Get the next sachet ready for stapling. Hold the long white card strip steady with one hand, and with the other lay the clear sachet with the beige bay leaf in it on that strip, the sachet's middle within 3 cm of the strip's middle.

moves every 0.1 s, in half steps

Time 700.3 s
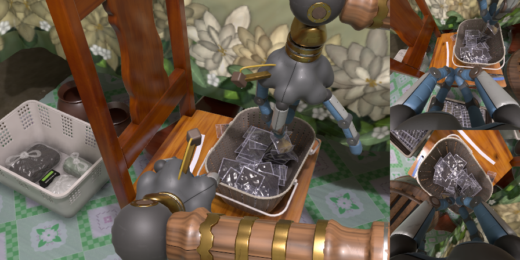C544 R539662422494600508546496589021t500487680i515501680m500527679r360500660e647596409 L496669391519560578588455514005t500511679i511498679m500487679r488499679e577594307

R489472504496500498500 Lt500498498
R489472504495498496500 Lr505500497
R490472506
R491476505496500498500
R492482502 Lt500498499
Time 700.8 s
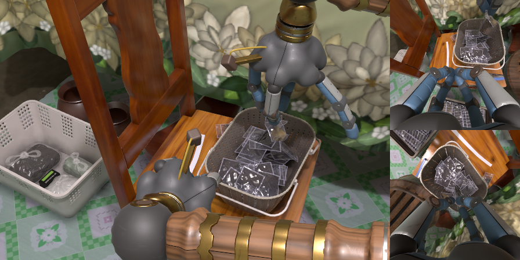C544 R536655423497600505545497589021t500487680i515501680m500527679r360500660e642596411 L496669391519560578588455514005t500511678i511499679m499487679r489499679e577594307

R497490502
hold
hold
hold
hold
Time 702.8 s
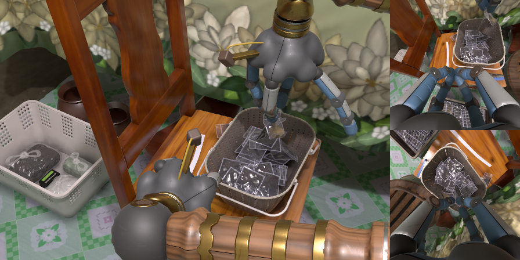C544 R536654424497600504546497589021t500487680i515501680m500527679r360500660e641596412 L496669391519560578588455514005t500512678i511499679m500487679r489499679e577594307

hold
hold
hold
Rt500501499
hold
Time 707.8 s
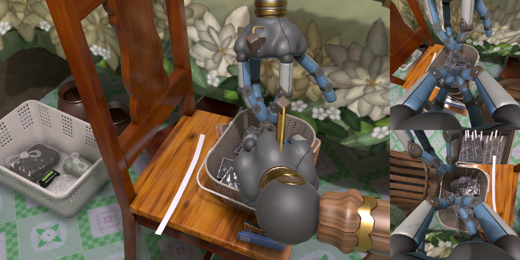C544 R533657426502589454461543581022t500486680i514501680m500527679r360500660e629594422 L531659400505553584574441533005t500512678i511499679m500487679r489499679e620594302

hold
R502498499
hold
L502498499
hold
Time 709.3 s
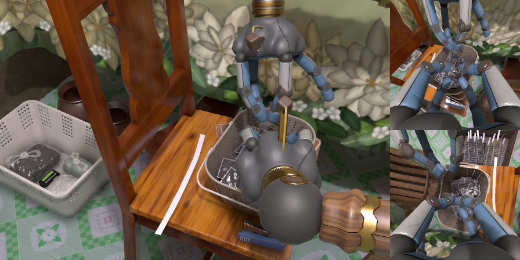C544 R533658427503588453460544580022t500486680i514501680m500527679r360500660e628593422 L531659400506553585573440532036t500528679i527499679m500472679r473499679e620594302

hold
Li500501500m500501500
hold
hold
hold
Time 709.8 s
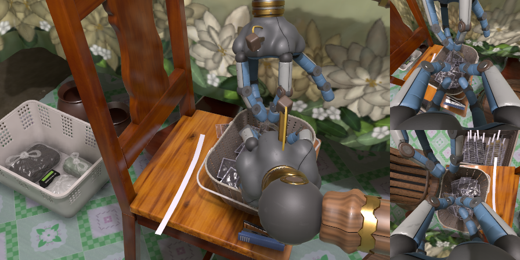C544 R533658427503588453460544580022t500486680i514501680m500527679r360500660e628593422 L531659400506553585573440532036t500528679i528500679m500473679r472499679e620594302

hold
hold
hold
hold
hold
hold
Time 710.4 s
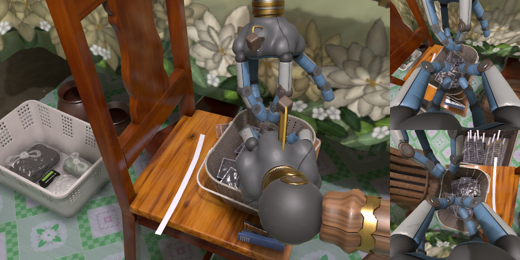C544 R533658427503588453460544580022t500486680i513502679m500527679r360500660e628593422 L531659400506553585573440532036t500528679i528500679m500473679r472499679e620594302

hold
hold
hold
hold
hold
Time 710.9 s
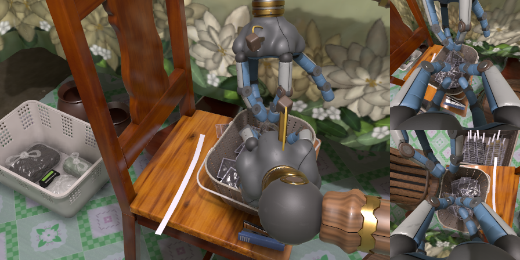C544 R533658427503588453460544580022t500486680i513502679m500527679r360500660e628593422 L531659400506553585573440532036t500528679i528500679m500473679r472499679e620594302

hold
hold
hold
hold
hold
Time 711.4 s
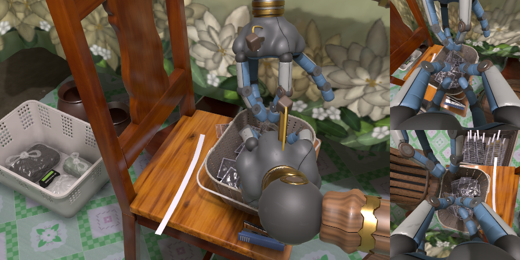C544 R533658427503588453460544580022t500486680i513502679m500527679r360500660e628593422 L531659400506553585573440532036t500528679i528500679m500473679r472499679e620594302

hold
hold
hold
hold
hold
hold
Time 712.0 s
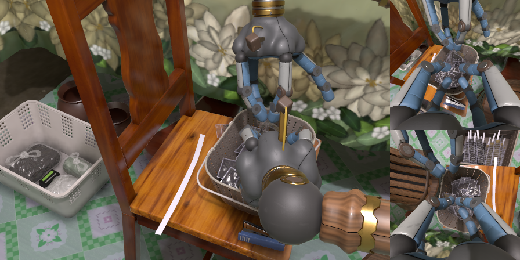C544 R533658427503588453460544580022t500486680i513502679m500527679r360500660e628593422 L531659400506553585573440532036t500528679i528500679m500473679r472499679e620594302

hold
hold
hold
hold
hold
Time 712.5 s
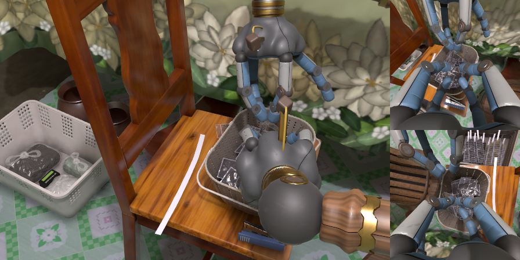C544 R533658427503588453460544580022t500486680i513502679m500527679r360500660e628593422 L531659400506553585573440532036t500528679i528500679m500473679r472499679e620594302

hold
hold
hold
hold
hold
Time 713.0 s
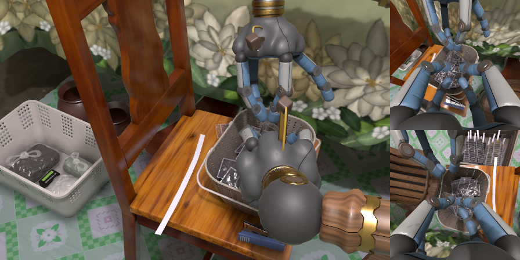C544 R533658427503588453460544580022t500486680i513502679m500527679r360500660e628593422 L531659400506553585573440532036t500528679i528500679m500473679r472499679e620594302

hold
hold
hold
hold
hold
hold
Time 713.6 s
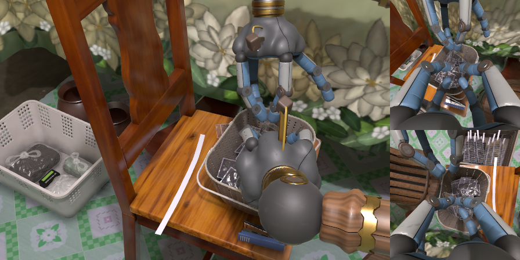C544 R533658427503588453460544580022t500486680i513502679m500527679r360500660e628593422 L531659400506553585573440532036t500528679i528500679m500473679r472499679e620594302

hold
hold
hold
hold
hold
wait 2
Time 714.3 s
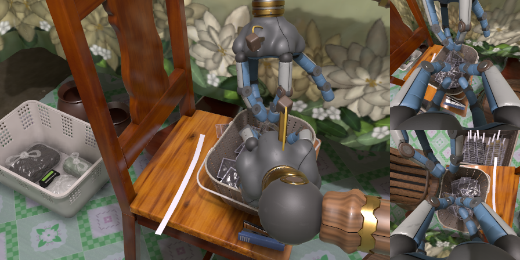C544 R533658427503588453460544580022t500486680i513502679m500527679r360500660e628593422 L531659400506553585573440532036t500528679i528500679m500473679r472499679e620594302

hold
hold
hold
hold
hold
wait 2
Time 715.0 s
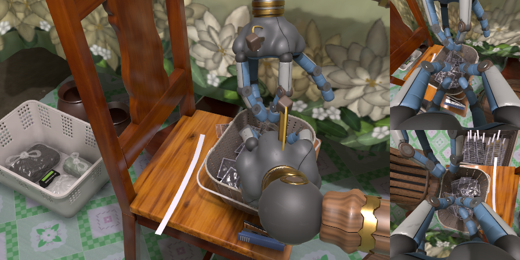C544 R533658427503588453460544580022t500486680i513502679m500527679r360500660e628593422 L531659400506553585573440532036t500528679i528500679m500473679r472499679e620594302

hold
hold
hold
hold
hold
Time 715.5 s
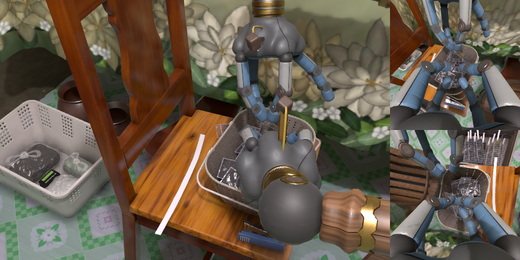C544 R533658427503588453460544580022t500486680i513502679m500527679r360500660e628593422 L531659400506553585573440532036t500528679i528500679m500473679r472499679e620594302

hold
hold
hold
hold
hold
hold
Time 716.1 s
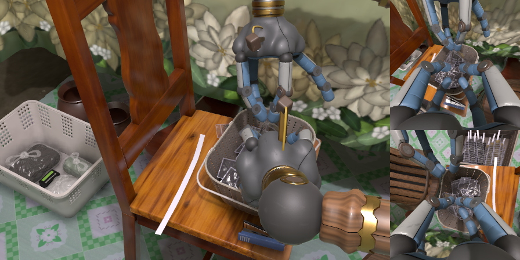C544 R533658427503588453460544580022t500486680i513502679m500527679r360500660e628593422 L531659400506553585573440532036t500528679i528500679m500473679r472499679e620594302

hold
hold
hold
hold
hold
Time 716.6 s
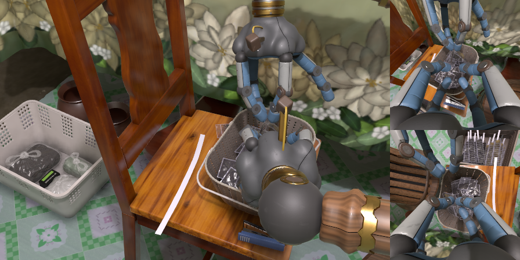C544 R533658427503588453460544580022t500486680i513502679m500527679r360500660e628593422 L531659400506553585573440532036t500528679i528500679m500473679r472499679e620594302

hold
hold
hold
hold
hold
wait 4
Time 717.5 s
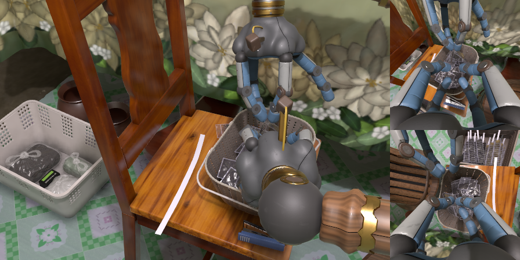C544 R533658427503588453460544580023t500486680i513502679m500527679r360500660e628593422 L531659400506553585573440532036t500528679i528500679m500473679r472499679e620594302

hold
hold
hold
hold
hold
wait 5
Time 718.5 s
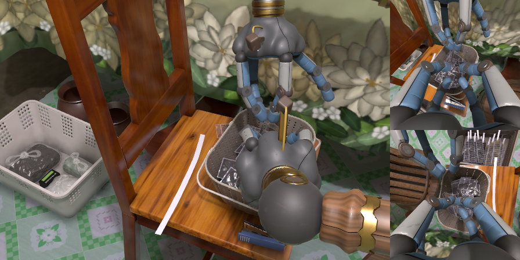C544 R533658427503588453460544580023t500486680i513502679m500527679r360500660e628593422 L531659400506553585573440532036t500528679i528500679m500473679r472499679e620594302

hold
hold
hold
hold
L494508510503510501500
L488516523505522501500
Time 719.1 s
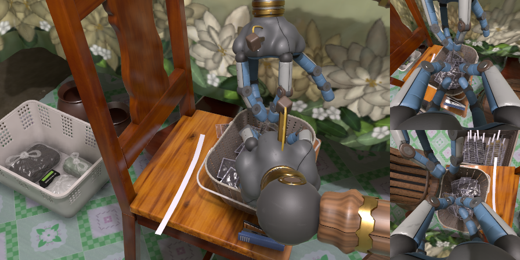C544 R533657427503588453460544580023t500486680i513502679m500527679r360500660e628593422 L531660400506553585574440532036t500528679i528500679m500473679r472499679e618595303

L484518528505528501500
L485518525505530501500
L486516524506532503500
L487516526505530504500
L489518529504526502500
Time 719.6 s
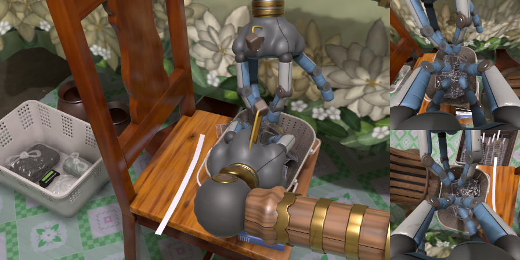C544 R533658427503588453460544580023t500486680i513502679m500527679r360500660e628593422 L527665409531548582581441504036t500528679i528500679m500473679r472499679e593596306

L494522534504522502500
L502520536501512502500
L508516530
L512512521500500500500
L511508515
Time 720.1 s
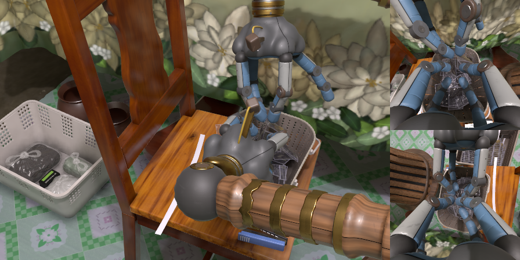C544 R533658427503588453460544580023t500485680i513502679m500527679r360500660e628593422 L528670417539547579581442495036t500528679i528500679m500473679r472499679e581595310

hold
L501500502
hold
hold
hold
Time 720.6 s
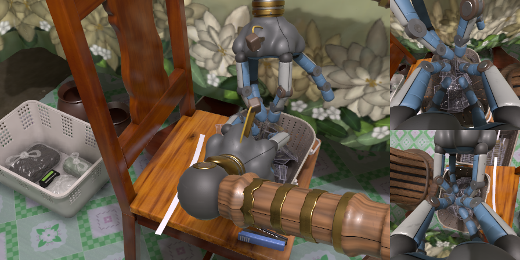C544 R533658427503588453460544580023t500485680i513502679m500527679r360500660e628593422 L529671418539547580581442495036t500528679i528500679m500473679r472499679e581595310

hold
hold
L499496498
hold
L502498499
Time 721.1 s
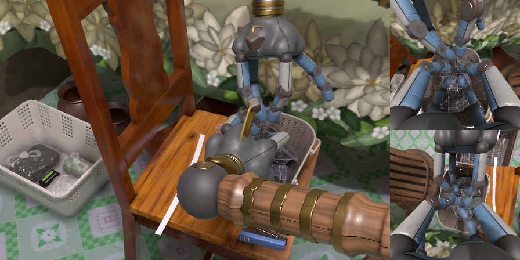C544 R533658427503588453460544580023t500485680i513502679m500527679r360500660e628593422 L528671418539547580581442495036t500528679i528500679m500473679r472499679e581595310

hold
hold
hold
hold
hold
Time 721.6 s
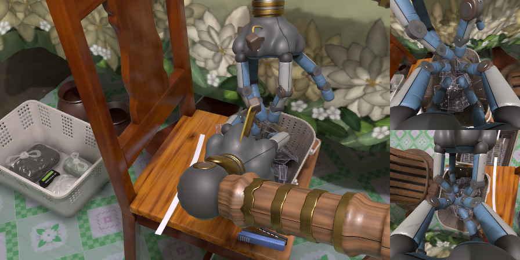C544 R533658427503588453460544580023t500485680i513502679m500527679r360500660e628593422 L529671418539547580581442495036t500528679i528500679m500473679r472499679e581595310

hold
hold
hold
hold
hold
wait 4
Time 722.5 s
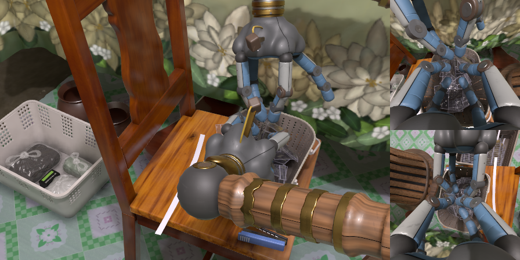C544 R533658427503588453460544580023t500485680i513502679m500527679r360500660e628593422 L529671418539547580581442495036t500528679i528500679m500473679r472499679e581595310

hold
hold
hold
hold
hold
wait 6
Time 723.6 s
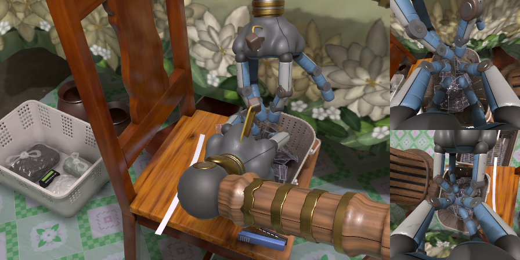C544 R533658427503588453460544580023t500486680i513502679m500527679r360500660e628593422 L529671418539547580581442495036t500528679i528500679m500473679r472499679e581595310

hold
hold
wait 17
Lt500492500i494500500m500507500r506501500
Lt500491501
Lt500491501i493500500m500507500r507500500
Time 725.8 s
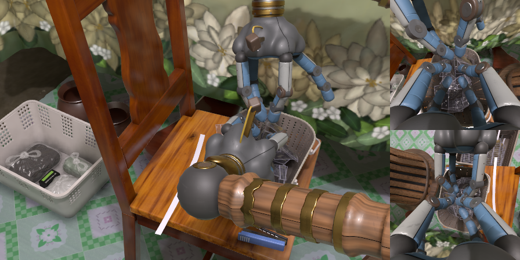C544 R533658427503588453460544580023t500486680i513502679m500527679r360500660e628593422 L529671418539547580581442495025t500522680i524500680m500477679r476500680e581595310

Lt500491500i493500500m500507500r507500500
Lt500491499i493500500m500507500r507500500
Li493500499m500507499r507500499
Li493500499m500507499r507500499
Lt500498499i493500499r506500499
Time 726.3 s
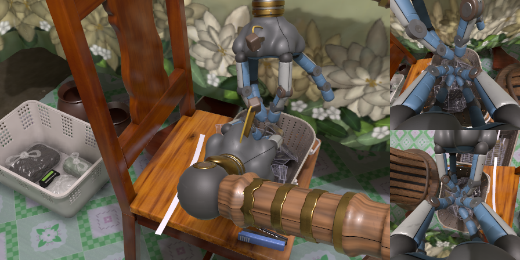C544 R533658427503588453460544580023t500486680i513502679m500527679r360500660e628593422 L529671418539547580581442495006t500512680i517500681m500486680r485501680e581595310

hold
hold
hold
hold
Li494501497
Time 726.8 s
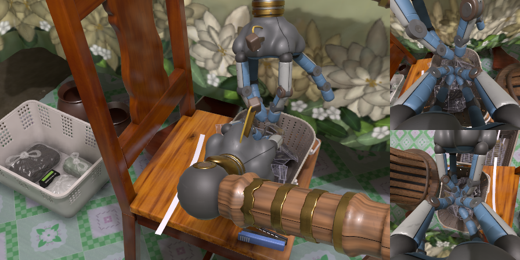C544 R533658427503588453460544580023t500486680i513502679m500527679r360500660e628593422 L529671418539547580581442495006t500512680i516499682m501487680r486501681e581595310

hold
hold
hold
hold
hold
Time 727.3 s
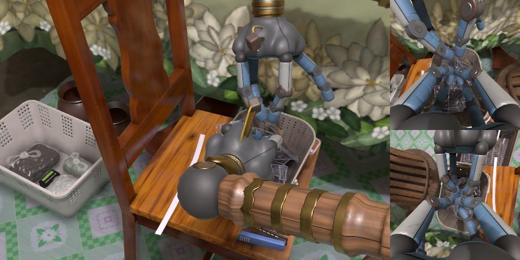C544 R533658427503588453460544580022t500486680i513502679m500527679r360500660e628593422 L529671418539547580581442495006t500512680i516498682m501487680r486501681e581595310

hold
hold
hold
hold
R502496499
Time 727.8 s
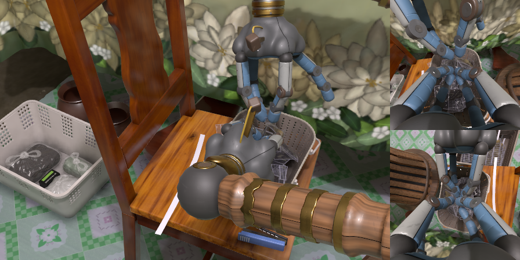C544 R533658427503588453460544580023t500485680i513502679m500527679r360500660e628593422 L529671418539547580581442495006t500512680i516498682m501487680r486501681e581595310

R503494501
R503494501
R501494502
R502492503
R502492503
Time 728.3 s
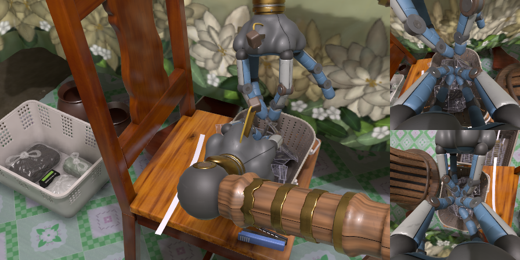C544 R533656427503588453460544580023t500485680i513502679m500527679r360500660e628594422 L529671418539547580581442495006t500512680i516498682m501487680r486501681e581595310

hold
hold
hold
hold
hold
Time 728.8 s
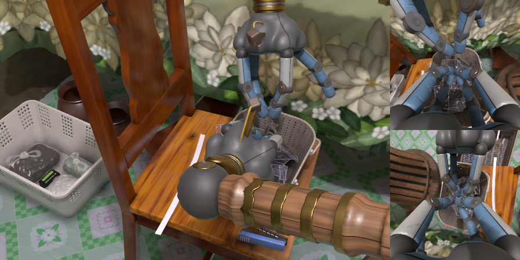C544 R533656427503588453460544580023t500485680i513502679m500527679r360500660e628593422 L529671418539547580581442495006t500512680i516498682m501487680r486501681e581595310

R501496497
hold
hold
hold
hold
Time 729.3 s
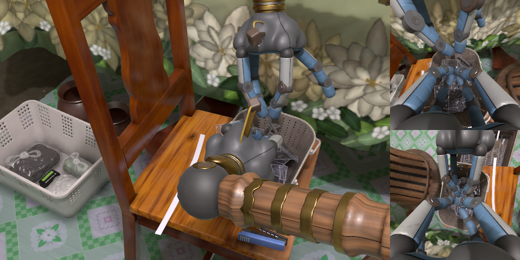C544 R533655427503588453460544580023t500485680i513502679m500527679r360500660e628594422 L529671418539547580581442495006t500512680i516498682m501487680r486501681e581595310

hold
hold
hold
hold
hold
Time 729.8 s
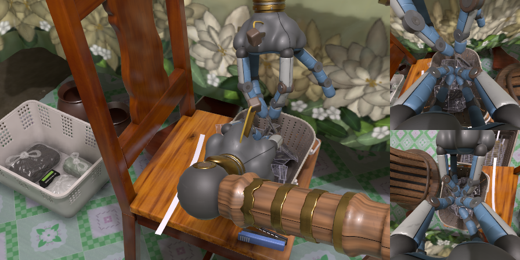C544 R533656427503588453460544580023t500485680i513502679m500527679r360500660e628594422 L529671418539547580581442495006t500512680i516498682m501487680r486501681e581595310

hold
hold
hold
hold
hold
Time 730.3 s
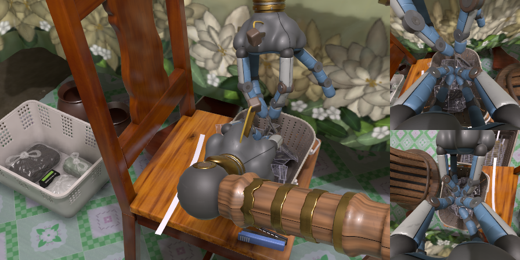C544 R533656427503588453460544580023t500485680i513502679m500527679r360500660e628593422 L529671418539547580581442495006t500512680i516498682m501487680r486501681e581595310

hold
hold
hold
hold
hold
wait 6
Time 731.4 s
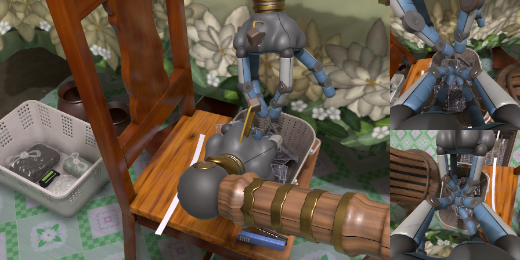C544 R533656427503588453460544580023t500485680i513502679m500527679r360500660e628593422 L529671418539547580581442495006t500512680i516498682m501486680r486501681e581595310

hold
hold
hold
hold
hold
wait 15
